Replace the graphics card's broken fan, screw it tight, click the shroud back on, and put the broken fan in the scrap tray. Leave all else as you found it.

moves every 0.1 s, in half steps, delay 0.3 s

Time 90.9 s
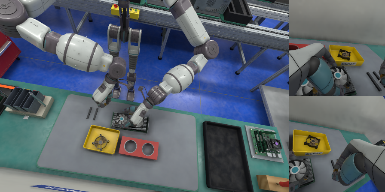C560 R470692341501600500422501438000t521543653i524572655m509556579e386600385 L498707323430571508511499599042t522485653i522400655m509446580e622653421

L500506500
L500510500
L500510500
L500510500
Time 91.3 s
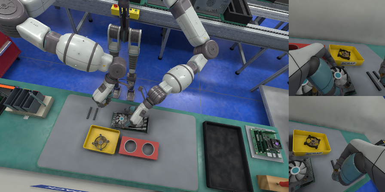C560 R470692341501600500422501438000t521543653i524572655m509556579e386600385 L497708323430571508511499599043t522485653i522400655m509444578e621654421

L500508500
hold
hold
hold
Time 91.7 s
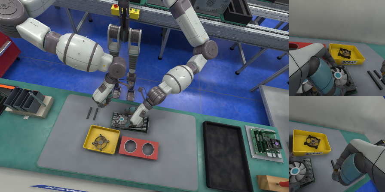C560 R470692341501600500422501438000t521543653i524572655m509556579e386600385 L498709323430571508511499599043t522485653i522400655m509444578e621654421

hold
L498502501t500486499i501514499
L498500501t500495500i500505500
Lt500501500i500499500
L498496501
L498480501t500501500
L502462499i500499500
L518446497t500503500i500498500
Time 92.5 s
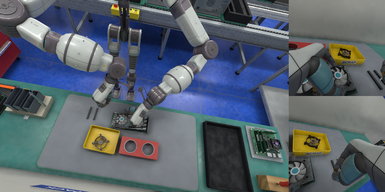C560 R470692341501600500422501438000t521543653i524572655m509556579e386600385 L498709323430571508511499599045t522486653i522398655m509444578e621655421

R502500499 L539446497t500507500i500493500m500501504
R512498492 L569464492t500508500i500492500m500502508
R528496481501500502500 L588488489t499506500m500502509
R547498469e550500479 L595506485t499502500m500501509
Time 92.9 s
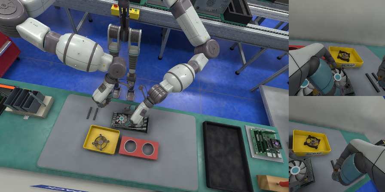C560 R469692341501600500422501438000t521543653i524572655m509556579e386600385 L499701323430571508511499599047t522488653i522397655m509444578e625650422

R561502466e566504476 L586516487m500499507
R560514470e565514479 L558532491
R553526480e558522485 L526546497
R540534493500500500500 L504552501m500500501
